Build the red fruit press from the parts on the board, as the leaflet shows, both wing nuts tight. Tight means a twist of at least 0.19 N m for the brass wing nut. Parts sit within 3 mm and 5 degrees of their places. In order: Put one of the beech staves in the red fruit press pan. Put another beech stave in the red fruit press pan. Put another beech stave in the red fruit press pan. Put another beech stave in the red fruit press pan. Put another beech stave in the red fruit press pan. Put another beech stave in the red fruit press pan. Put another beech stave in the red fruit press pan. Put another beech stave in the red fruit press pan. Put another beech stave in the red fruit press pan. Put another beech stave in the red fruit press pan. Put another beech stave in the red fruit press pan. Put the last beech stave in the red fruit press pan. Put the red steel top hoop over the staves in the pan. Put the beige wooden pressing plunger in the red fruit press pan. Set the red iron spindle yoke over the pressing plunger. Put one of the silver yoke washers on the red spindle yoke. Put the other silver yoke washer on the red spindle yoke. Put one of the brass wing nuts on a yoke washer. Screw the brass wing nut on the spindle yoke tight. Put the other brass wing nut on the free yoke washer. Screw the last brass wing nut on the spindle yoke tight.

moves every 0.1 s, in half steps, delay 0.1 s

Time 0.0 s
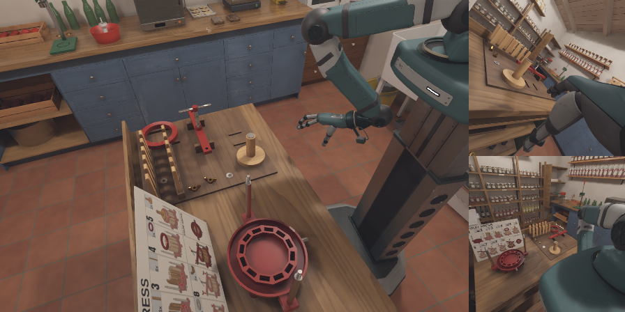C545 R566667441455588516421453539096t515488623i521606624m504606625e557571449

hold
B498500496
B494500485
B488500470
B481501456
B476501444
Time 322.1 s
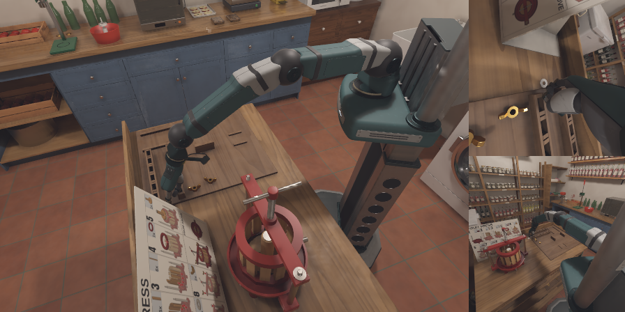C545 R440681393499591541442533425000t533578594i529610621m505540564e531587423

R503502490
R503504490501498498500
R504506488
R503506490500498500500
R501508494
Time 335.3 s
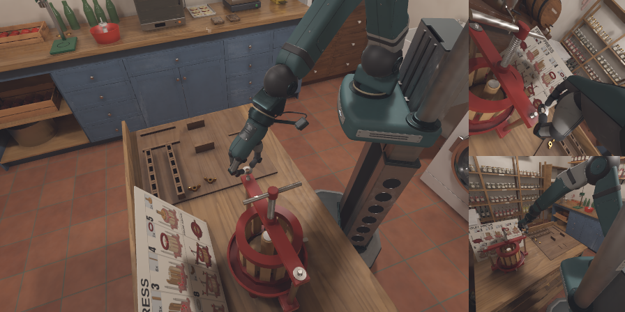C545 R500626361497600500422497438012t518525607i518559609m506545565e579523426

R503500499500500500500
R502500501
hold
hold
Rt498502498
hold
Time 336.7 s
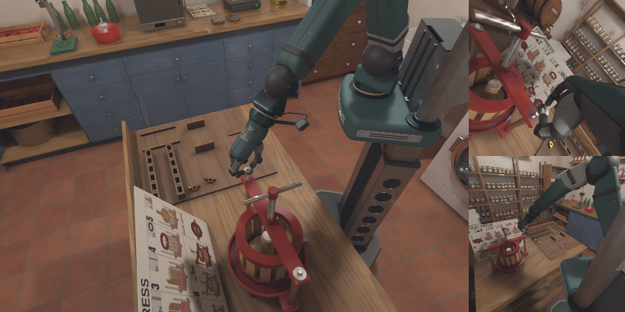C545 R500626361497600499422497438012t517525607i518559609m506545565e579523426

R502518501
R502514501
hold
hold
hold
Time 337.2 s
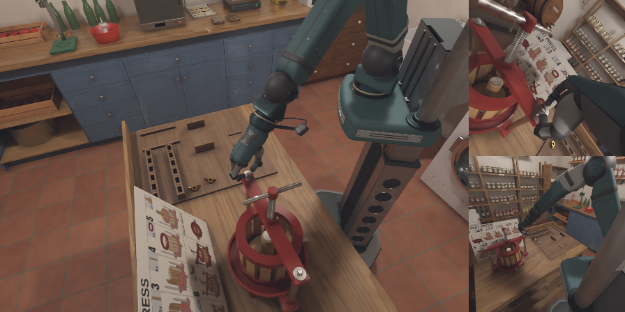C545 R501630361497600499422497438012t517525607i518559609m506545565e577524425

R499502502
R499504502
R500506500
R500506500
R500504500
R500504500
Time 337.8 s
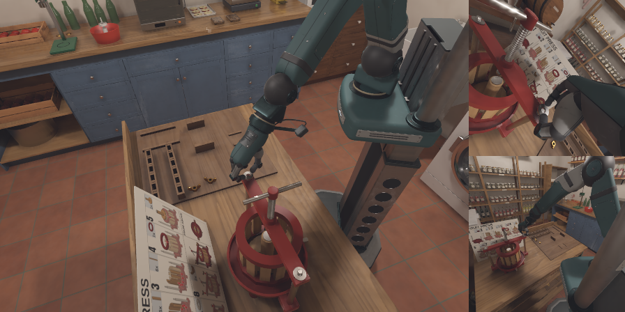C545 R501631361497600500422497438012t517525607i518559609m506545565e577524424

hold
R500502500
R500502500
hold
hold
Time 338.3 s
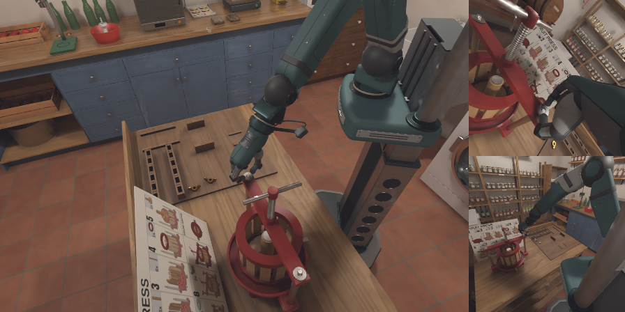C545 R501632361497600500422497438012t517525607i518559609m506545565e577524424

hold
R500502500
R500504500
R500506500
R500506500
R500506500
R500504500
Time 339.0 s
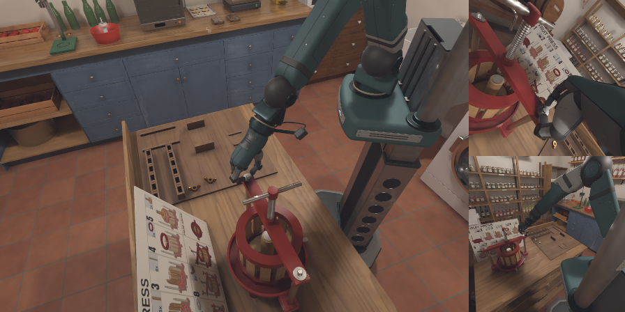C545 R500633361497600499422497438012t516525607i518559609m506545565e576525424

hold
hold
Rt500502499i501495497
Rt500501500i500498499
Rt500499500i500501500
Rt499496500i499504500
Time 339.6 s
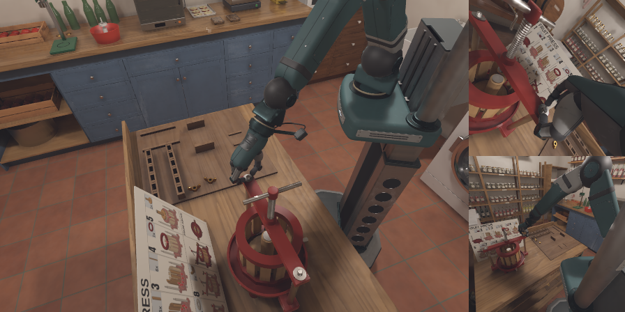C545 R501634361497600499422497438012t517525607i518559609m506545565e576525423

Rt499494501i499506500
Rt500493500i499513499m500499504
Rt500499499m500499507
Ri499507499m500499507
Rt500503499m500500505
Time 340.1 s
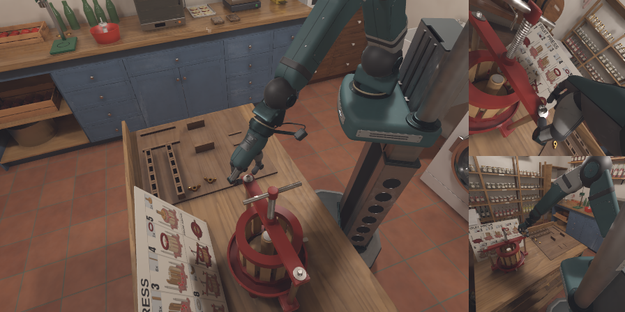C545 R500634361497600499422497438024t516518607i517571608m506544568e576525423

Rm500500503
Rm500500502
hold
Rm500500501
R499498502
R501482503
R502466501
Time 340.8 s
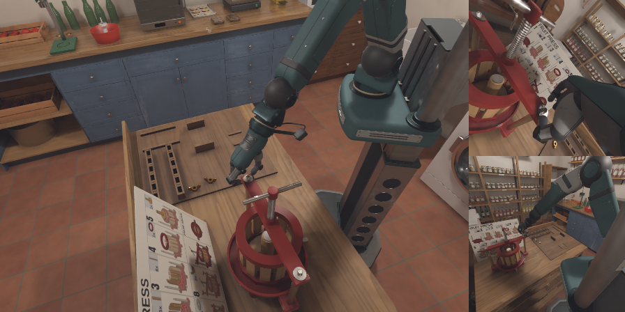C545 R500634361497600500422497438022t516521606i516573608m506543574e576525424

R500472500
R500490500
hold
hold
hold
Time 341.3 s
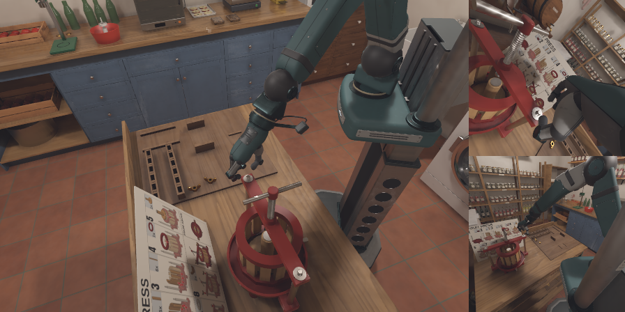C545 R500629361497600500422497438022t516521606i516573608m506543574e578523425

Rt501498504i499503505
Rt502490513i498513514
Rt501479517i498525516
Rt499471513i500528510
Rt500476505
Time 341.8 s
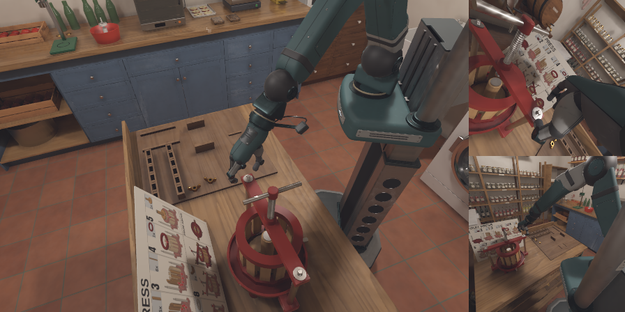C545 R501629361497600500422497438038t518512618i514587622m506543574e578523425

Rt499487500i501508499
Rt498495499
hold
hold
hold
R490506522498508499500t500508501i500488502
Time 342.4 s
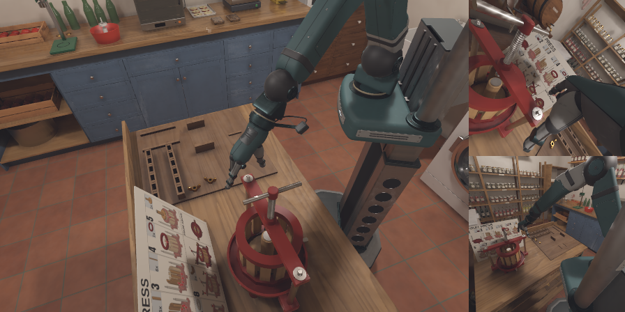C545 R501629361497600500422497438072t515488623i515606624m506543574e578523425

R481514549495518497500t500513501i500483502
R473518567491526495500t500513501i500484501
R469522579491530495500t500510501i500489500
R466526584491532495500t500505499i500489500
R463530585491532495500t500503498i500490500
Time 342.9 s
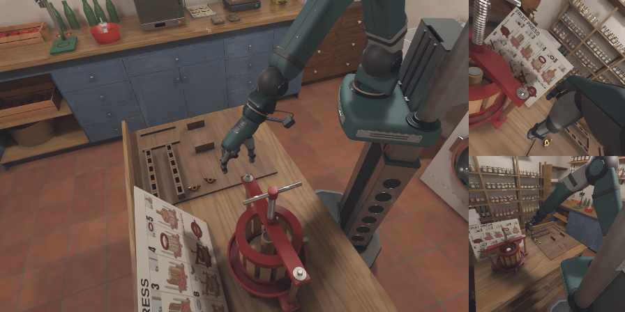C545 R495633376500600493411497455047t515503626i515586625m506543574e576523429

R464538583491532495500t500507499i500495500
R465546581491530495500t500511500i500497500
R469556574493528496500t500501500
R471566566492526498500t500503500i500493499m500500498
R476578557494522499500t500503500i500499500m500501500
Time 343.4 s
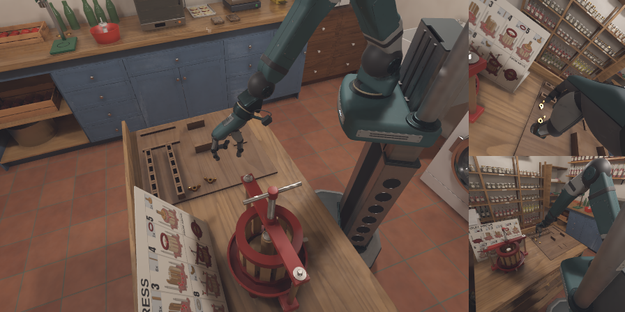C545 R486646396501599485402499483035t515511625i515578626m506543574e568527433

R481586549496516500500t500504500m500500501
R483588541496514500500t500504500m500500501
R486586534496512498500i500498500
R489576524498508499500t501506499i501493499m500500497
R495560513t500502500i500501500m499500500
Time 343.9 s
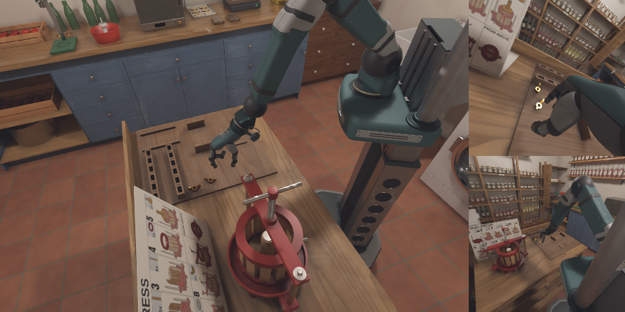C545 R482669406501598480400500497030t515515624i515576625m506544574e552539433

R499534506i500503500m500500501
hold
hold
hold
hold
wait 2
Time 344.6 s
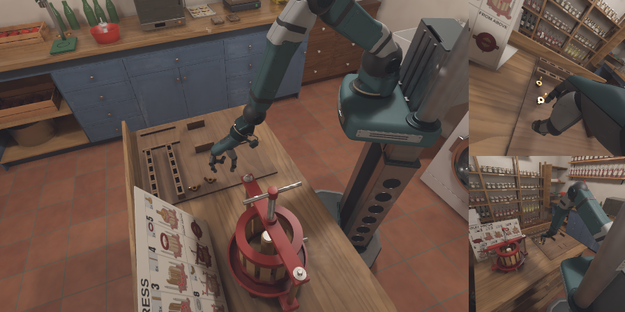C545 R481675407500598480400499498029t515517624i515577625m506544575e547545432

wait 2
R502518501
R504536500
R503542499
R499536497
R499522493
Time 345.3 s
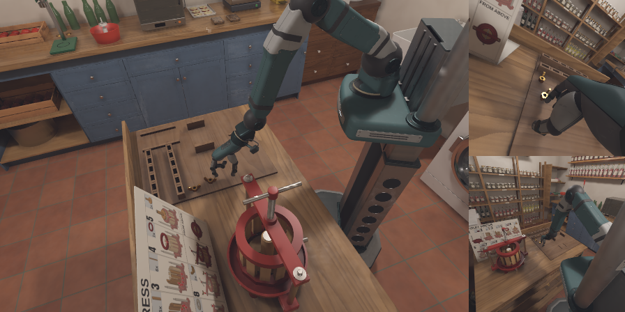C545 R481682407500598480400499497029t515517624i515577625m506544575e544549431

R498508487500498500500
R497500485
R498498487500498500500
hold
hold
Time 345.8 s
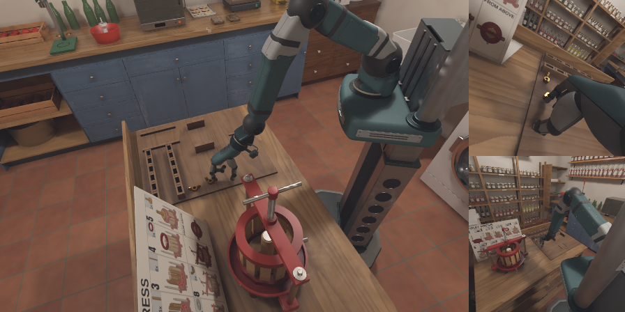C545 R481683404500598480400499496029t515517624i515577625m506544575e542552430

R500500500
hold
hold
R497480501t500504500i500496500
R490464501499502502500m500500499
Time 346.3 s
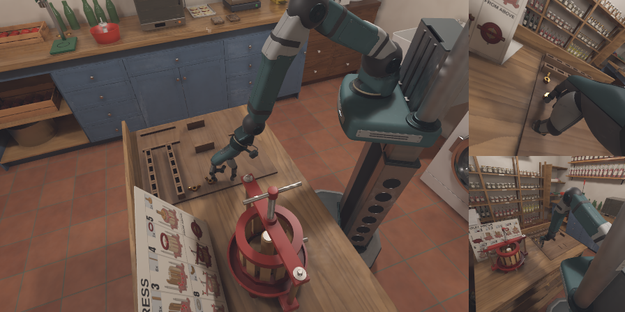C545 R481683404500598480400500496029t515517624i515577625m506544575e542552429

R469472499497506501500
R451492499496508500500t500504500i500497500
R446508498496508500500t500501500i500499500
R454518500497506501500m500500501
R475528500497504501500t500499500
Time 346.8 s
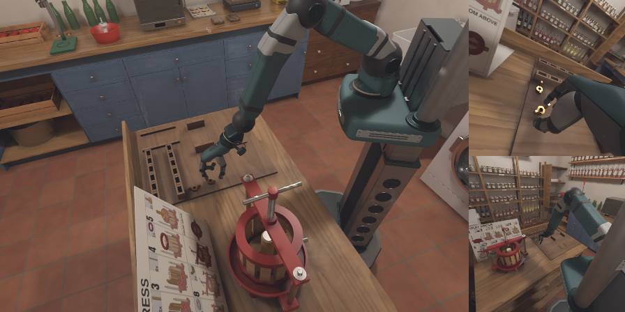C545 R471680403499597477400499501022t515521625i515573625m506544574e542552431

R493534501
R499524502
hold
hold
Rt500506500i500495500
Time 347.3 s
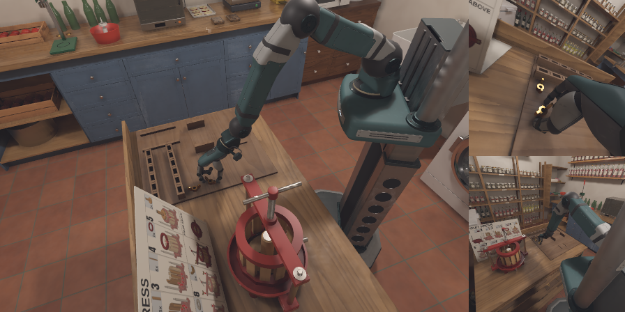C545 R469685403499597476400499503023t515520625i515573625m506543575e539558430

hold
hold
Rt500505500i500495500
Rt500505500i500495500
hold
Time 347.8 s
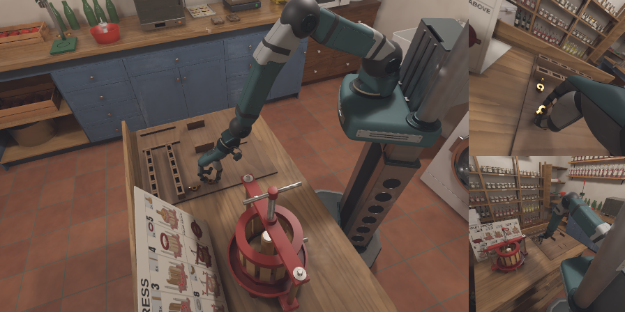C545 R468685403498597476400499503014t516527625i516567625m506543575e539558430

Rt499505500i500495500
Rt499505500i500495500
Rt499505500i500495500
Rt500504499i500496499
Rt501509497i502491497m500500497
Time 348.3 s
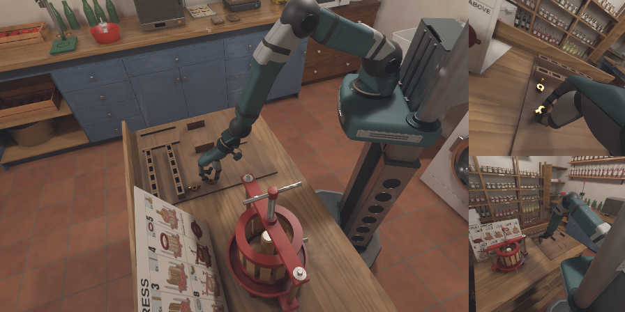C545 R468685403498597476400499503007t515531625i515563626m506543575e539558430

Rt501515495i502485495
Rt501516494i502485494m500500497
Rt501517495i502484495m500500497
Rm500500497
Rm500500497
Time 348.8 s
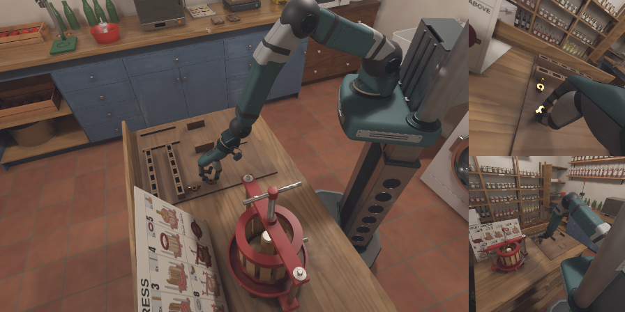C545 R468685403498597476400499503005t515532624i515561625m506544571e539558430

Rm500500497
R500496500
R500470500i503484494m500500497
R501442498
R506424492500498500500m500500497
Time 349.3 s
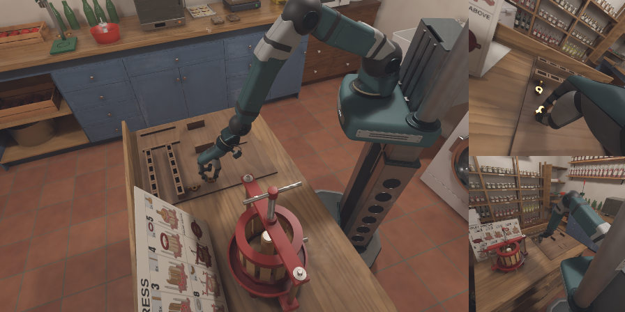C545 R468681403498597476400499503005t515532625i516561626m507544567e540556430

R512418482501496498500
R519416465501492498500
R526416448500488500500t502517495m500501498
R531416442500488500500
R532418440500488500500
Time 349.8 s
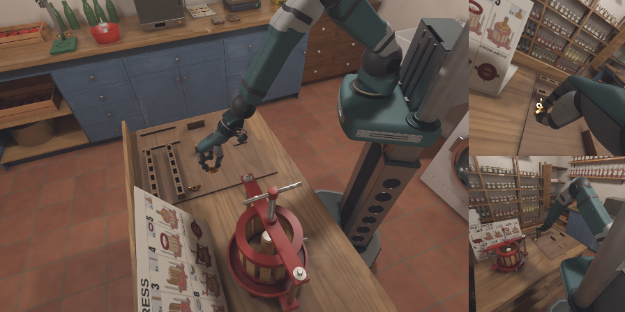C545 R473659395500597477400499496006t515532625i516561625m507545563e551540430

R533420438501486498500
R535420435501486498500
R537424431498486499500
R539428428498486499500
R538432425500484500500
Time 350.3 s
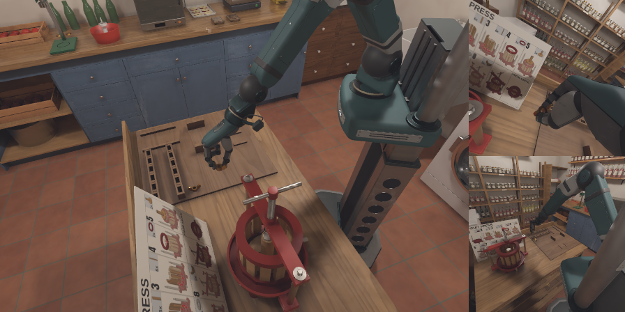C545 R482637378503597477401499483006t515532625i516561625m507545563e566529429

R539434423500484500500
R542434422500484500500
R542434422500484500500
R542434422500484500500
R542434422501484498500
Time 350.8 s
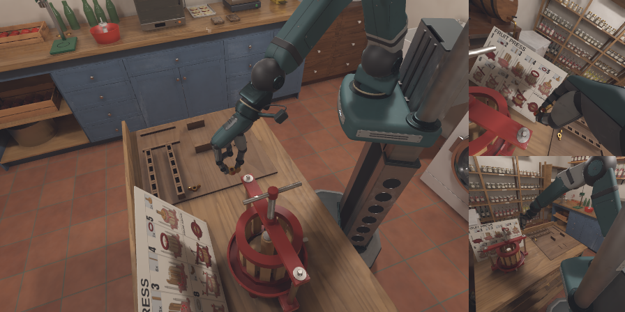C545 R493619358506597478405499468006t515532625i516561625m507545563e576524427

R543434423501484498500
R543434423498484499500
R542434422497486501500t503517495i502485495
R542436422498486499500
R545446420500484500500
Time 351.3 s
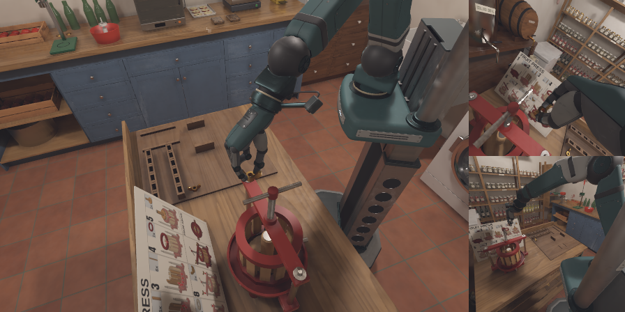C545 R503601338510597479411499455006t516532625i516561625m507545563e582522424

R548462415500484500500
R550492411500484500500
R550522411500484500500
R546544414500484500500
R545556420498486499500
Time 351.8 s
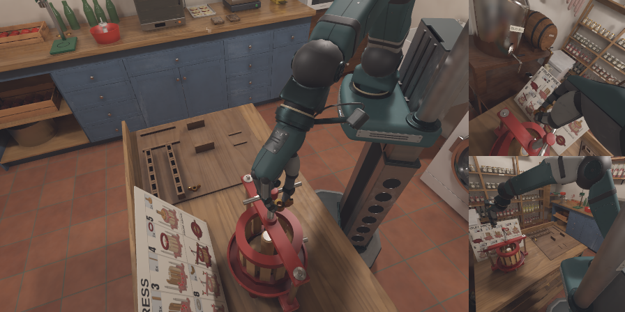C545 R516599316513597481419500442006t516532625i516561626m507545563e583526415

R542560427497488501500
R536560438497490501500
R524558459498494499500
R512550482
R505528496
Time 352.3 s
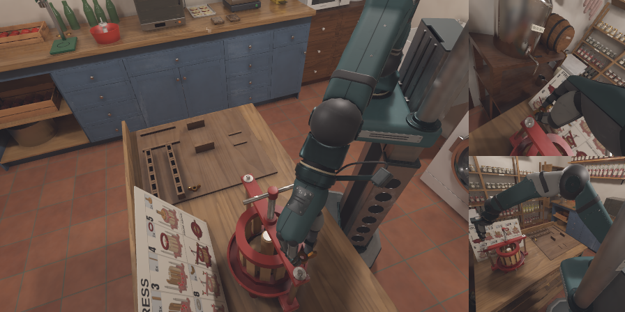C545 R524614300515597482424500435006t516532625i516561626m507545563e581534402

hold
R502500501
hold
hold
hold
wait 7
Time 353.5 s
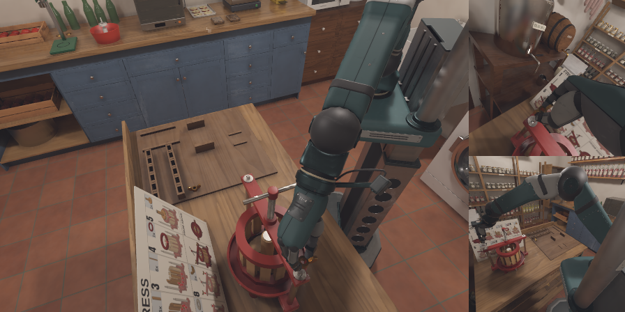C545 R525617300515597481424499435006t516532625i516561626m507545563e580535401

hold
R500510500
R502520501
R502526501
R502524501
R502522501
